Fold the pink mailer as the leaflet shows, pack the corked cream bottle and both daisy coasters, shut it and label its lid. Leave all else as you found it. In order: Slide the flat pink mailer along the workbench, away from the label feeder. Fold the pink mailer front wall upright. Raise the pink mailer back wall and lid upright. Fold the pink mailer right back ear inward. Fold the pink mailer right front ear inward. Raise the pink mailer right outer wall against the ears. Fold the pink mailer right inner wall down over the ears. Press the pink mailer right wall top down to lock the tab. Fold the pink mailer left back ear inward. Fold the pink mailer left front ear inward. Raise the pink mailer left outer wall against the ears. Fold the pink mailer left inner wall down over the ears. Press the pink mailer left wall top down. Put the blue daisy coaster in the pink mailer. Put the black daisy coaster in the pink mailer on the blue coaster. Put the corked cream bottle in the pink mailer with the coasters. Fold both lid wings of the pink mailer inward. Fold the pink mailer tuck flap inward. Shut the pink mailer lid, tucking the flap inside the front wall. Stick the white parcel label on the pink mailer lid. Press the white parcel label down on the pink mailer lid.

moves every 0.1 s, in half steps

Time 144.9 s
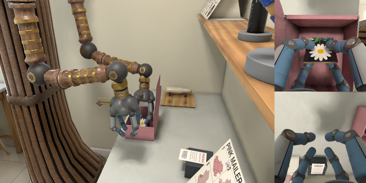C524 R489640459512599505581488557040t500470679i529500679m500530679r470500679e385584495 L506665522493593463418473449046t500532679i532500679m500467679r467500679e421582599

L501510514
L501516522498500500500
L503520526496500500500
L503522528494500500500
L503520528492500500500
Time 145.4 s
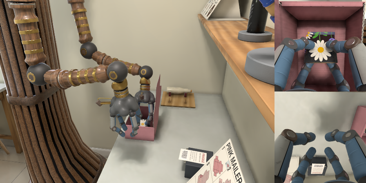C524 R489640459512599505581488557040t500470679i529500679m500530679r470500679e385584495 L507670528493592461419472449046t500532679i532500679m500467679r467500679e421582601

L503518526492500502500
L503518524
L503514522
L501512520504500498500
L501506516508500498500
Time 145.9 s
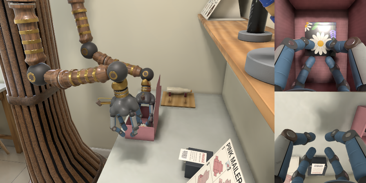C524 R489640459512599505581488557040t500470679i529500679m500530679r470500679e385584495 L508675534492591458419470450046t500532679i532500679m500467679r467500679e421582603

L501496512512500497500
L498470504514500497500
L492444496516500497500
L488422503520500495500
L487410519524500493500
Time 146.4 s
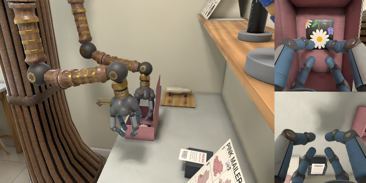C524 R489640459512599505581488557040t500470679i529500679m500530679r470500679e385584495 L507665536495596472418480446046t500532679i532500679m500467679r467500679e419583604

L486412541524500493500
L487428567520502491500t500502500i503500500m500498500r498500500
L492456588514512491500t500508500i509500500m500492500r492500500
L501480602508522494500t500513500i514500500m500487500r487500500
L509492606506528494500t500517500i517500500m500483500r483500500
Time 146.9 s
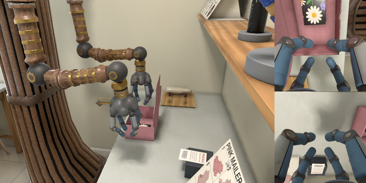C524 R489640459512599505581488557040t500470679i529500679m500530679r470500679e385584495 L505648555503599486412496452058t500539679i539500679m500461679r461500679e412584614

L515494601504532494500t500515500i516500500m500484500r484500501
L530494595504534494500
L546494590506538494500r494500500
L560496579508540496500
L569498571508542498500
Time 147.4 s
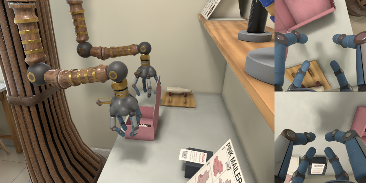C524 R489640459512599505581488557040t500470679i529500679m500530679r470500679e385584495 L514647579504599489402502481089t500554679i554500679m500446679r446500679e413584616

L577498566508542496500
L579498566508542496500
L577498564508544496500e574484446
L577498564508544496500e578478452
L577498562508542496500
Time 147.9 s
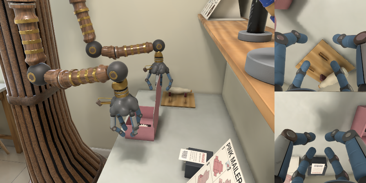C524 R489640459512599505581488557040t500470679i529500679m500530679r470500679e385584495 L538647599503600493404505528089t500554679i554500679m500446679r445500679e431580603

L579496564510542496500
L579498564510544496500
L577498566508542494500
L573502571506540494500
L564506577506538496500
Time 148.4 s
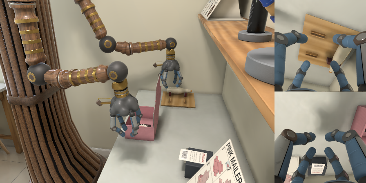C524 R489640459512599505581488557040t500470679i529500679m500530679r470500679e385584495 L559648618504600497424505564089t500554679i554500679m500445679r445500679e454572601

L550514586506532496500
L538522586504526496500
L528520575504520498500
L517514555502514498500
L507506528502508498500
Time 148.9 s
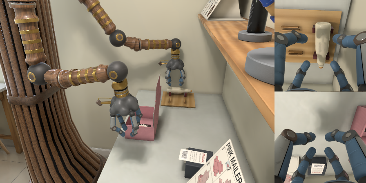C524 R489640459512599505581488557040t500470679i529500679m500530679r470500679e385584495 L570653639504600498441504581089t500554679i554500679m500445679r445500679e468565611

L500500508
hold
hold
hold
hold
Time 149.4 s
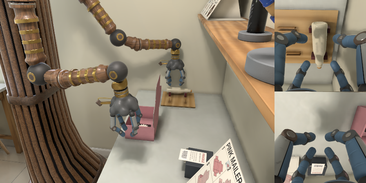C524 R489640459512599505581488557040t500470679i529500679m500530679r470500679e385584495 L570654640505600499442504582089t500554679i554500679m500445679r445500679e468564611

L500498498
hold
hold
hold
L512516495500504500500
L526536493500506500500
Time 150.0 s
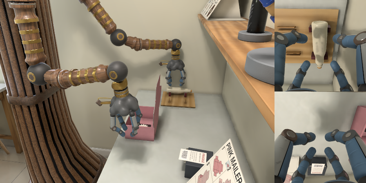C524 R489640459512599505581488557040t500470679i529500679m500530679r470500679e385584495 L571655639505600499443504582089t500554679i554500679m500445679r445500679e470563611

L522550495500504500500
L512556497500502498500
L502548500
L498534500
L496516498
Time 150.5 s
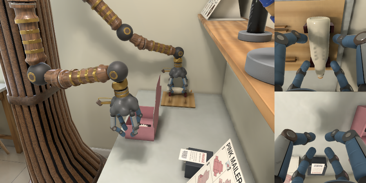C524 R489640459512599505581488557040t500470679i529500679m500530679r470500679e385584495 L575669639505600499445504583089t500554679i554500679m500445679r445500679e479556617

hold
hold
Lt500496500i497500500m500503500r503500500
Lt500494500i495500500m500505500r505500500
Li495500500m500505500
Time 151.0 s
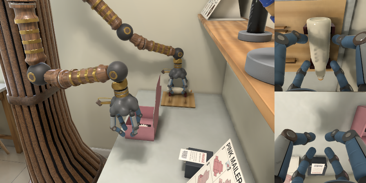C524 R489640459512599505581488557040t500470679i529500679m500530679r470500679e385584495 L575670639505600499445504583084t500551679i552500679m500448679r447500679e479556617

Lt500494500i495500500m500505500r505500500
Lt500494500i495500500m500505500r505500500
Lt500494500i495500500m500505500r505500500
Lt500494500i495500500m500505500r505500500
Lt500494500i499500500m500505500r505500500
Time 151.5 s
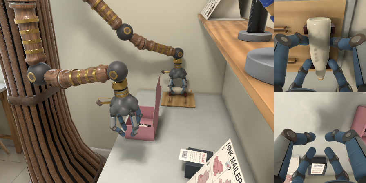C524 R489640459512599505581488557040t500470679i529500679m500530679r470500679e385584495 L575670639505600499445504583068t500543679i547500679m500455679r454500679e478556617

Lt500499500m500505500r505500500
Lm500505500r505500500
Lm500501500r505500500
Lt500500499r505500500
Lt500494498i493501498m500506498r504500498
Lt500488496i485501495m500515495r512500495
Lt500483494i477501491m500523491r520500491
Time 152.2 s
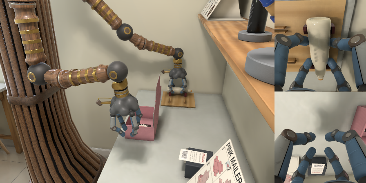C524 R489640459512599505581488557040t500470679i529500679m500530679r470500679e385584495 L575670639505600499445504583062t500540679i546499679m500459679r461500679e478556617

Lt500484494i476501491m499524490r521500491
Li478502492r520499492
Lt500485494m497521491r518497492
L496492500i480503493
L496480500i481504493
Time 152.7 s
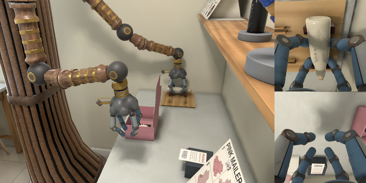C524 R489640459512599505581488557040t500470679i529500679m500530679r470500679e385584495 L575670639505600499445504583058t500539679i542498678m501462678r463502678e478557617

L496462500
L492440496
L490424492i481505493r518495492e477518469
L484426491
L483440489
